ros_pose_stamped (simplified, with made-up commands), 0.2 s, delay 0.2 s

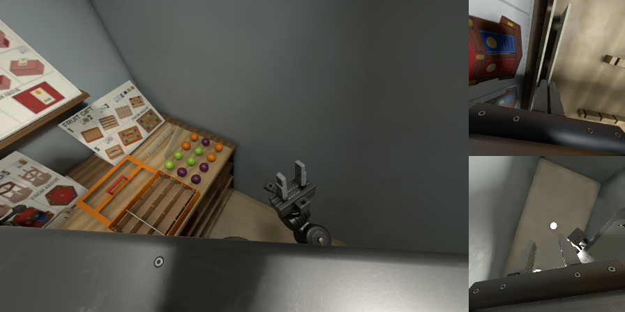R 286 -109 482, 18 30 94, -56 82 -15, 40. L 157 829 57, -1 0 -100, -41 -91 0, 2. Base. Camera 121 4 784, 56 3 -83, 5 -100 0
right_pose: {position: {x: 0.2858, y: -0.1091, z: 0.4815}, orientation: {x: -0.118, y: 0.129, z: 0.279, w: 0.944}}
right_gripper: {position: 0.0403}
left_pose: {position: {x: 0.1565, y: 0.8289, z: 0.0574}, orientation: {x: -0.978, y: 0.210, z: 0.003, w: 0.000}}
left_gripper: {position: 0.0020}
base: {forward: 0.0000, left: 0.0000, turn_left: 0.000}

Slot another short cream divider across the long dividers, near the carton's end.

right_pose: {position: {x: 0.2859, y: -0.1090, z: 0.4815}, orientation: {x: -0.118, y: 0.129, z: 0.279, w: 0.944}}
left_pose: {position: {x: 0.1573, y: 0.8176, z: 0.1250}, orientation: {x: -0.980, y: 0.197, z: 0.003, w: -0.001}}
left_gripper: {position: 0.0000}
